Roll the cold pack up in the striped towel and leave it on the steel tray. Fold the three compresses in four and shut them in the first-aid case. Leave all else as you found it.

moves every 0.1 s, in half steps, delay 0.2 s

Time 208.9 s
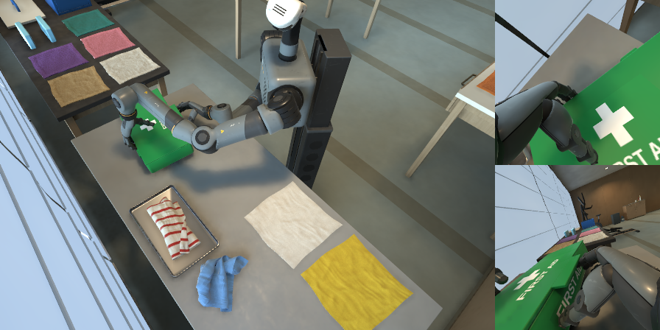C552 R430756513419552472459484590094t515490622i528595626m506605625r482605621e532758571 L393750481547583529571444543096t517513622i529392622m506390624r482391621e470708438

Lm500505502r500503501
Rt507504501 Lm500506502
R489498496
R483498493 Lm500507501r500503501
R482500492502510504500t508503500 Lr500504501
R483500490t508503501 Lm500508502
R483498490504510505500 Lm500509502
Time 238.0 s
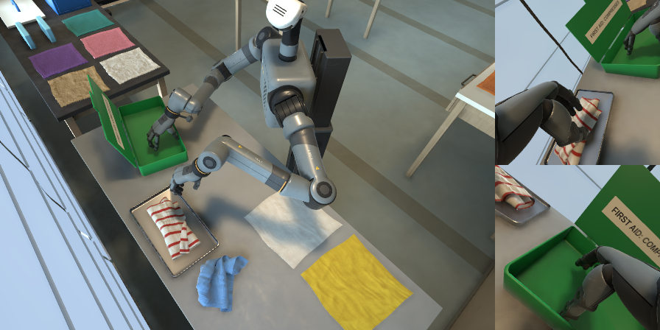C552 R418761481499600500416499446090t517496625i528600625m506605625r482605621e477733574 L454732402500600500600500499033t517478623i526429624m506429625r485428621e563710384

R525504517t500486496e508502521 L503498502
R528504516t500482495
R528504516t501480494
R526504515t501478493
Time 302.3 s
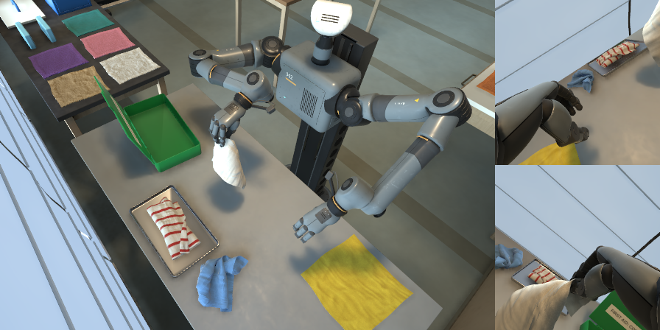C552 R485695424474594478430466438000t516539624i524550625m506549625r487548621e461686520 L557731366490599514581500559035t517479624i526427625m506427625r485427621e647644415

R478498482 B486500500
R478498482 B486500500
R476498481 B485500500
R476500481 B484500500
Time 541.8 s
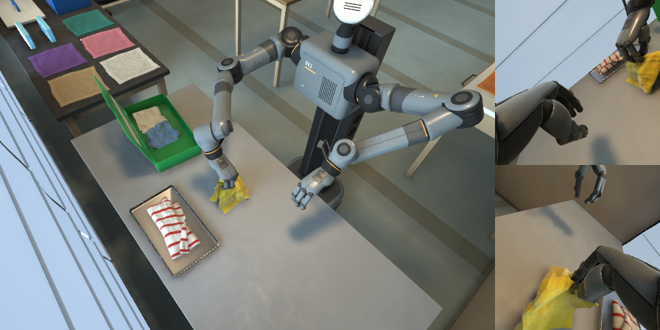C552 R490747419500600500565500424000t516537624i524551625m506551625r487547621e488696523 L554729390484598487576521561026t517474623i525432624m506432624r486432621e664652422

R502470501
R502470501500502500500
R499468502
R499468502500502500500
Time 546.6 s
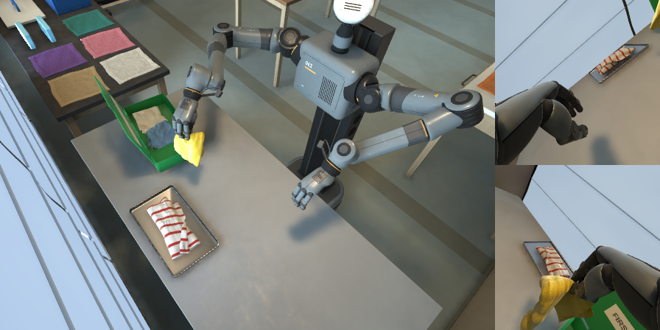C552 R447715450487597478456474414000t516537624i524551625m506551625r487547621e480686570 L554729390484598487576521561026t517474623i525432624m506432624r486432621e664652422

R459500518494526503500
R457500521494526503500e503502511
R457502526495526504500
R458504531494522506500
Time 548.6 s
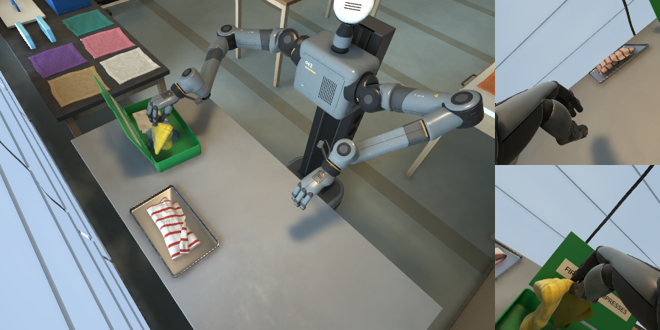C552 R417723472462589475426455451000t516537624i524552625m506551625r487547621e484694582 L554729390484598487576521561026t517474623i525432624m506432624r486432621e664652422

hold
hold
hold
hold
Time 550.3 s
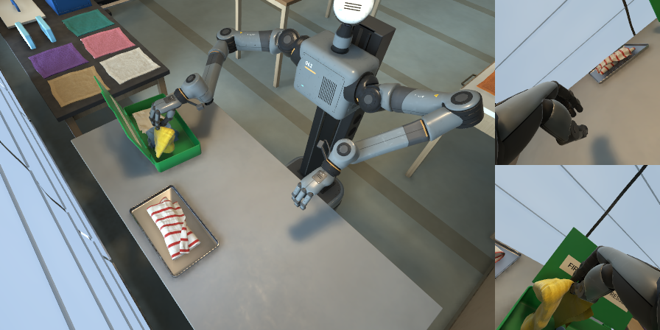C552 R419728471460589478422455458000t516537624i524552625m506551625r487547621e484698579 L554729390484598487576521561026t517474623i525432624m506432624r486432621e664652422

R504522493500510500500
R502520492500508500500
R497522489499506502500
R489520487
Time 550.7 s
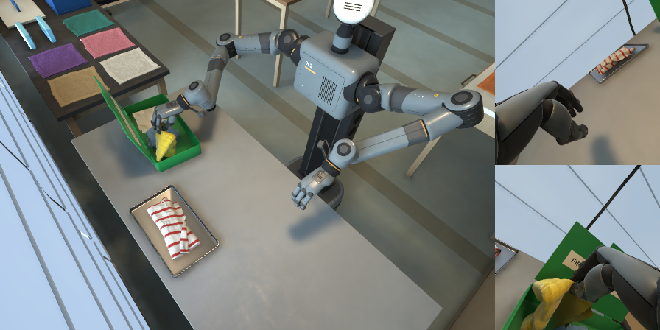C552 R420733469459589481418455464000t516537624i524552625m506551625r487547621e484702575 L554729390484598487576521561026t517474623i525432624m506432624r486432621e664652422

R486522485
R485520486499500502500
R490524494499498502500
R497524501
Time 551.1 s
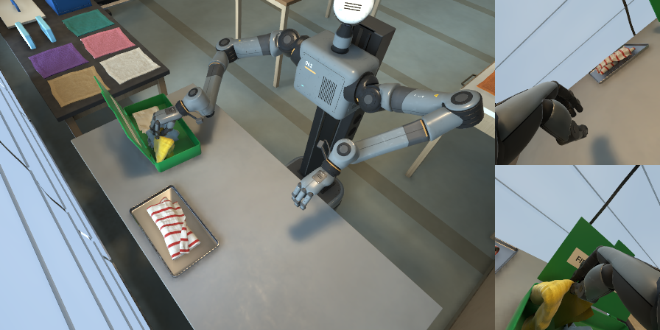C552 R417737466457589482419454465000t516537624i524552625m506551625r487547621e483705571 L554729390484598487576521561026t517474623i525432624m506432624r486432621e664652422

R502524508500498500500
R504524514500496500500
R504524516500496500500e503498518
R504524516500496500500
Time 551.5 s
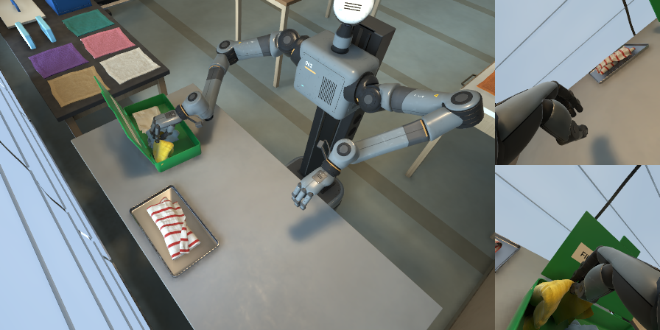C552 R417743468458588480420453463000t516537624i524552625m506551625r487547621e484707572 L554729390484598487576521561026t517474623i525432624m506432624r486432621e664652422

R505522515500494500500
R507522516499494497500
R509520517500494496500
R511520516502494497500
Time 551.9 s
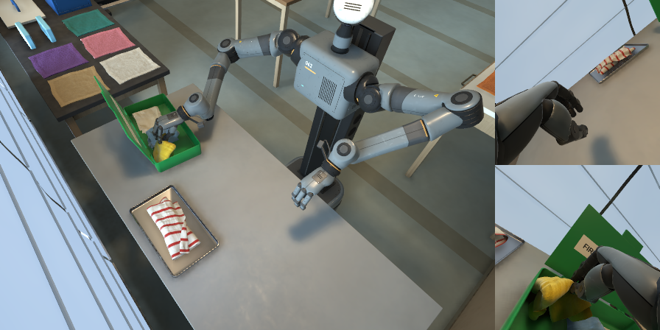C552 R418748471459589478421454460000t516537624i524552625m506551625r487547621e486707577 L554729390484598487576521561026t517474623i525432624m506432624r486432621e664652422

R511518516501494498500
R511516513501494498500
R509512512
R507508509500498500500
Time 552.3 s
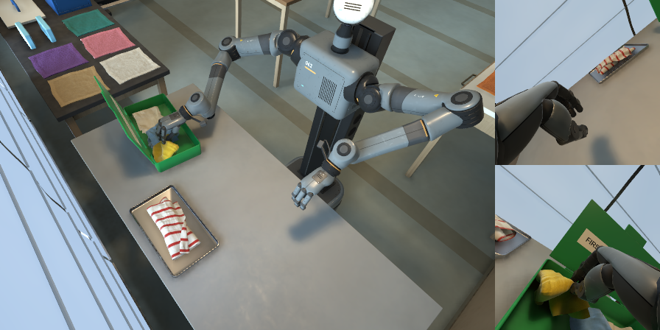C552 R421752474462590478422456456000t516537624i524552625m506551625r487547621e487707581 L554729390484598487576521561026t517474623i525432624m506432624r486432621e664652422

R505506507500498500500
hold
R502500501
hold
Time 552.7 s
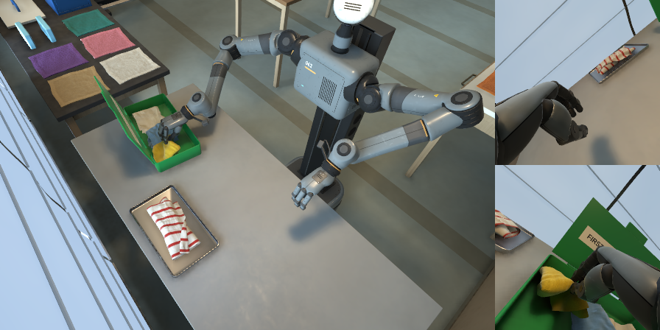C552 R422753476462590477422456455000t516537624i524552625m506551625r487547621e487707583 L554729390484598487576521561026t517474623i525432624m506432624r486432621e664652422

hold
R502502501501498498500
R502504504
R505508507501498498500
R508512510502498497500
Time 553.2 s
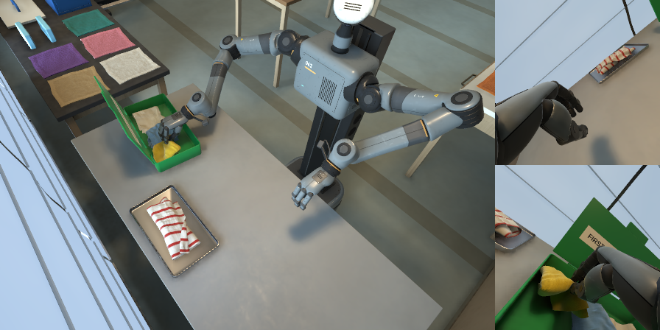C552 R422754476463590477422457454000t516537624i524552625m506551625r487547621e488707583 L554729390484598487576521561026t517474623i525432624m506432624r486432621e664652422

R510514511502498497500
R512516512504498498500
R512518512504496498500
R512516512502496497500
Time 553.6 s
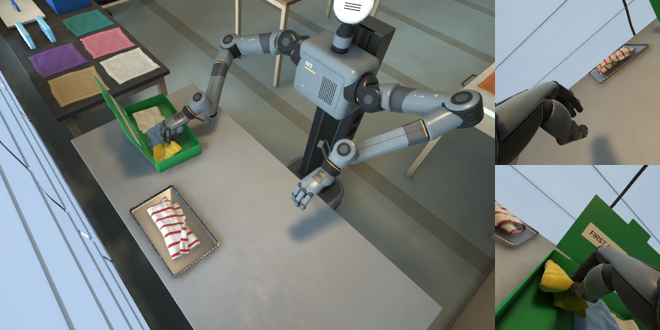C552 R424757478465591478422459452000t516537624i524552625m506551625r487547621e488707585 L554729390484598487576521561026t517474623i525432624m506432624r486432621e664652422

R512516512502496497500
R510518511502498497500
R511518509502498497500
R511518509502498497500
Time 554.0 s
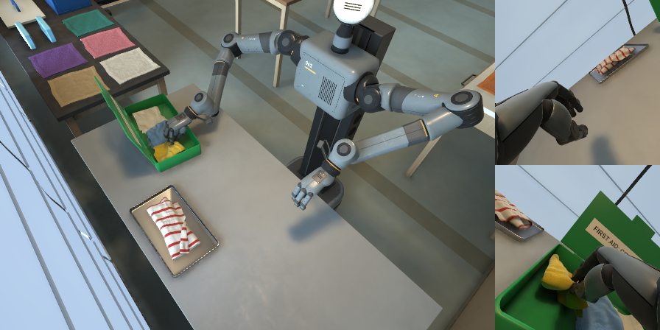C552 R427760480468592479423462450000t516537624i524552625m506551625r487547621e489706587 L554729390484598487576521561026t517474623i525432624m506432624r486432621e664652422

R513518510502500497500
R513518510502500497500e500494504
R511516509502500497500e499494502
R509514505
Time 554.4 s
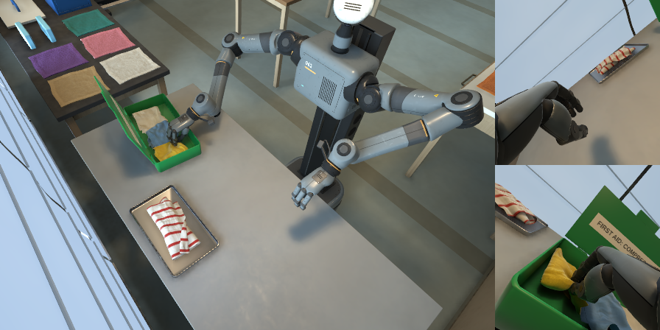C552 R430764483470593480422464449000t516537624i524552625m506551625r487547621e490706588 L554729390484598487576521561026t517474623i525432624m506432624r486432621e664652422

R507512504501500498500
R505506503
hold
hold
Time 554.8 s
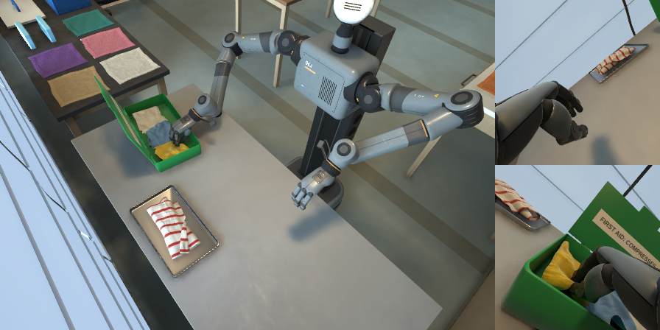C552 R431767483471594481422466448000t516537624i524552625m506551625r487547621e490707589 L554729390484598487576521561026t517474623i525432624m506432624r486432621e664652422

R499500502
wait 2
R500500500
Rt506535482i498480490m500490494r500502500
Rt503518492i500494496m500500498r499508500
Rt501498499i501511501m500511500r499515500
Rt501490500i501514500m500513500r498518501
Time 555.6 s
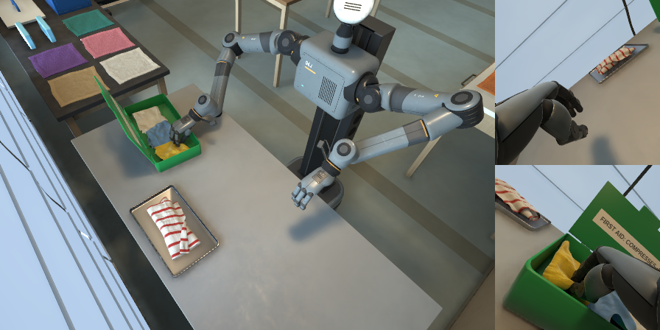C552 R431767484471594481422466448000t516538623i524553625m506553624r487552621e490707589 L554729390484598487576521561026t517474623i525432624m506432624r486432621e664652422

Rt501486501i501514499m500513500r499511500
Rt500489501i501508499m500508500r499506500
Rt500496500i500502500m500503500
Rr500501500
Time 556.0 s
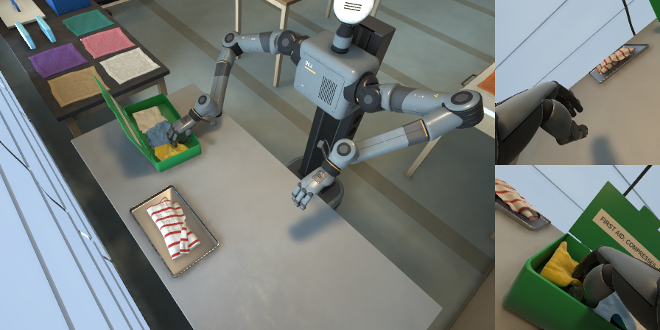C552 R431767484471594481422466448023t517527623i525567624m506567624r486566621e490707589 L554729390484598487576521561026t517474623i525432624m506432624r486432621e664652422

Rt500501500m500499500
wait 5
R500498500
R502496501501500498500
R503490502
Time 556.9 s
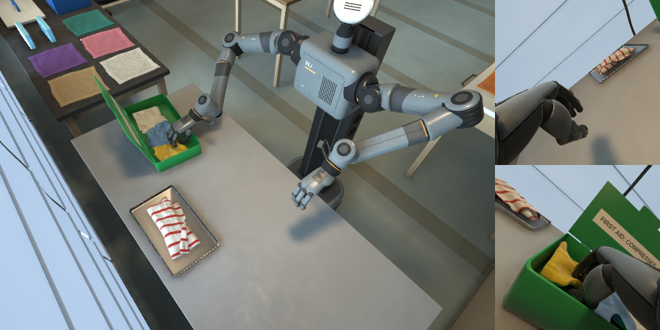C552 R431767484472594481422466448023t517527623i525566625m506566624r486567621e490707589 L554729390484598487576521561026t517474623i525432624m506432624r486432621e664652422

R507484504504500498500
R509476505505500496500
R509470505503500495500
R509466505502500497500
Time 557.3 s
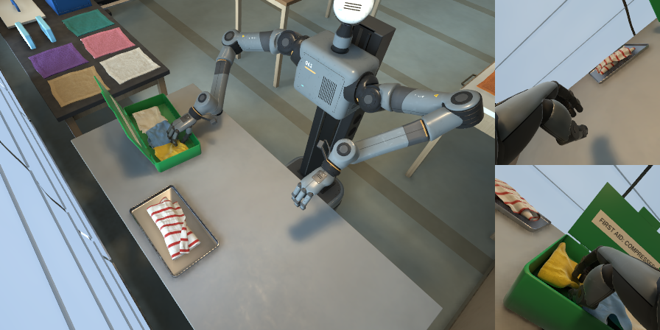C552 R433763485474595483421469448023t517527623i525566625m506566624r486567621e490703590 L554729390484598487576521561026t517474623i525432624m506432624r486432621e664652422

R507462504502500497500
R503460502503500495500
R503458502503500495500
R502458501504500498500
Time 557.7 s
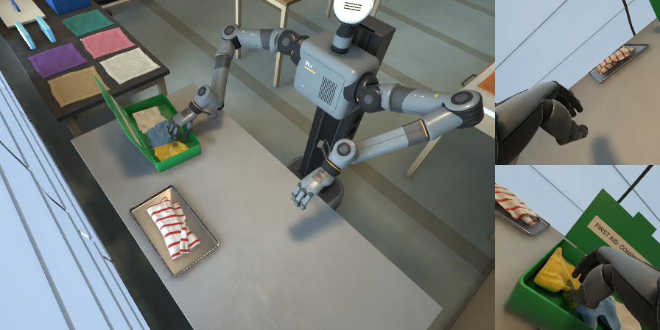C552 R434755485477596485420473447023t517527623i525566625m506566624r486567621e489698592 L554729390484598487576521561026t517474623i525432624m506432624r486432621e664652422

R501458503
R501458503501500498500
R499460506
R497460505
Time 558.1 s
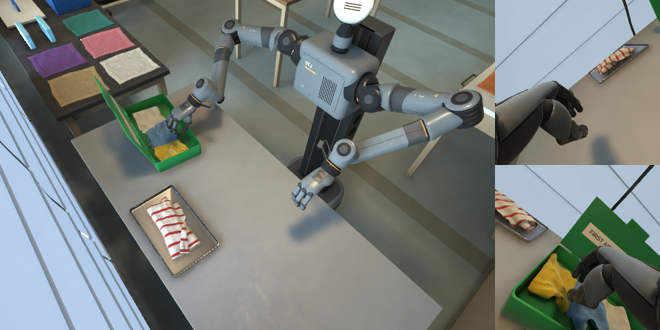C552 R434746486478597486419474447023t517527623i525566625m506566624r486567621e489692593 L554729390484598487576521561026t517474623i525432624m506432624r486432621e664652422

R495460509e502466508
R497462510e500466507
R496462511e506476510
R494468510e504484509
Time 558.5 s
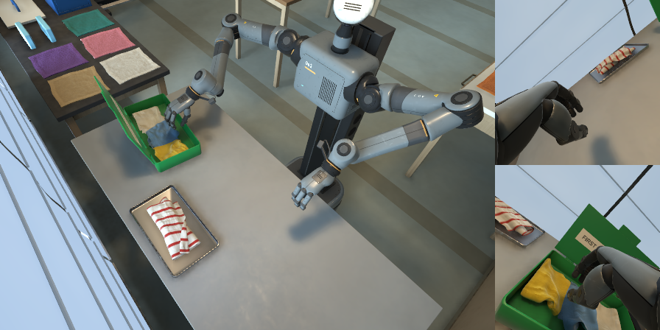C552 R433738487478597486419474447023t517527623i525566625m506566624r486567621e489686594 L554729390484598487576521561026t517474623i525432624m506432624r486432621e664652422

R495474509e505486507
R497480505e503486506
R498488503
R499492502
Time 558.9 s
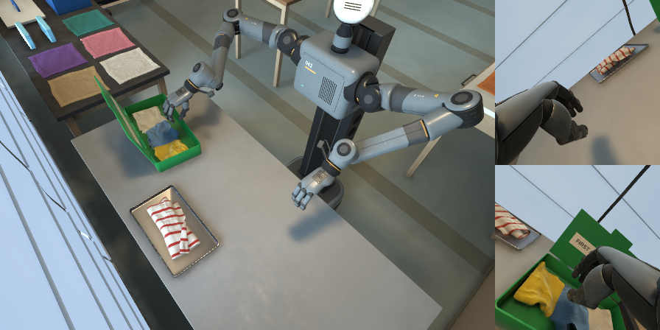C552 R432732489478597486419474447023t517527623i525566625m506566624r486567621e490682596 L554729390484598487576521561026t517474623i525432624m506432624r486432621e664652423

R499498502
hold
hold
R499502495501500498500
R497504489
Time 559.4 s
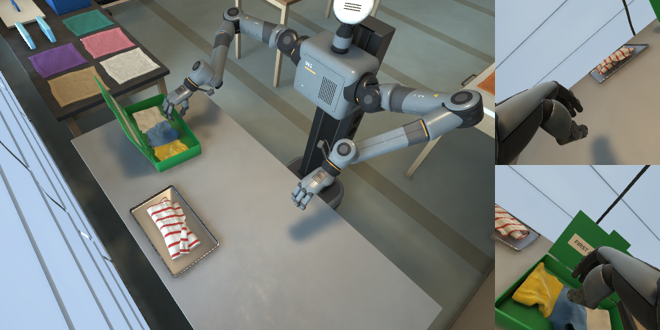C552 R432731490478597486419474447023t517527623i525566625m506566624r486567621e490682596 L554729390484598487576521561026t517474623i525432624m506432624r486432621e664652422

R493510480502500497500
R488518472503500495500
R485522466504500493500
R485524463504502493500
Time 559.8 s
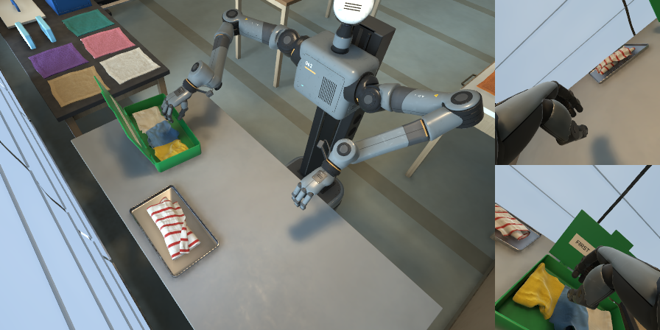C552 R431733487481597488419477446023t517527623i525566625m506566624r486567621e488685592 L554729390484598487576521561026t517474623i525432624m506432624r486432621e664652422

R485526463504500493500
R488530465504500493500
R489530468504500493500
R488532470504500493500
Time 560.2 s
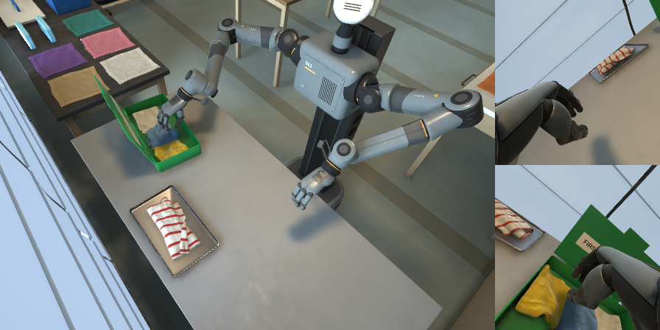C552 R428740478487599491417484446023t517527623i525566625m506566624r486567621e484691582 L554729390484598487576521561026t517474623i525432624m506432624r486432621e664652422

R489532471504500493500
R492534474504500493500
R492536474506500494500
R494538475506500494500
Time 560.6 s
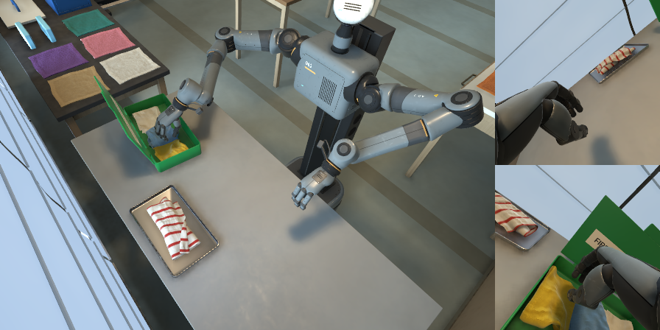C552 R426746472492599494417490445023t517527623i525566625m506566624r486567621e482695573 L554729390484598487576521561026t517474623i525432624m506432624r486432621e664652422

R494542478504500493500e497512466
R494542483504500493500
R494538487503500495500
R496534495502500497500
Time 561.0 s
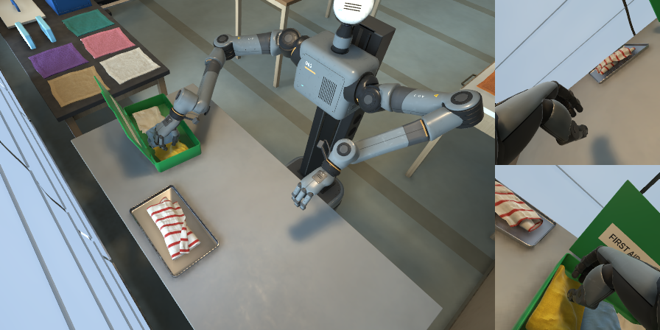C552 R425755467497600498416497445023t517527623i525566625m506566624r486567621e481698565 L554729390484598487576521561026t517474623i525432624m506432624r486432621e664652422

R498526499502502497500
R498516499
R498506499500500500500
hold
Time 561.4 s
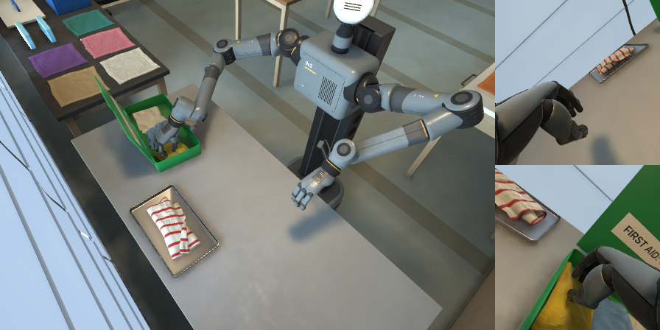C552 R424761466500600500416500446023t517527623i525566625m506566624r486567621e481701562 L554729390484598487576521561026t517474623i525432624m506432624r486432621e664652422

hold
hold
R502500501
R501506503
R499510502
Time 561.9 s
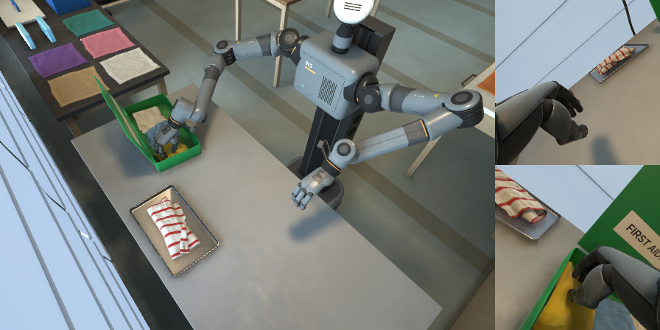C552 R424762466500600500416500445023t517527623i525566625m506566624r486567621e481701562 L554729390484598487576521561026t517474623i525432624m506432624r486432621e664652422

R500512500
R500512500
R499512502
R499510502
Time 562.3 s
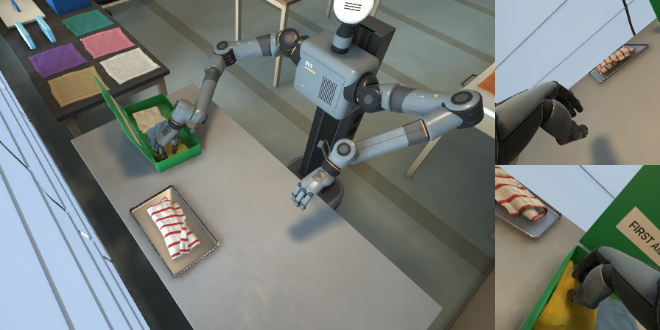C552 R424765466500600500416500445023t517527623i525566625m506566624r486567621e481702562 L554729390484598487576521561026t517474623i525432624m506432624r486432621e664652422

R500510500
R500512500
R501512503
R501512503
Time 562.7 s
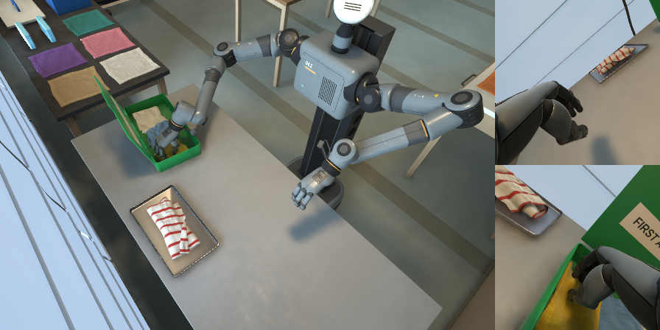C552 R424767466500600500416500445023t517527623i525566625m506566624r486567621e482703562 L554729390484598487576521561026t517474623i525432624m506432624r486432621e664652422

hold
R500504500
hold
hold
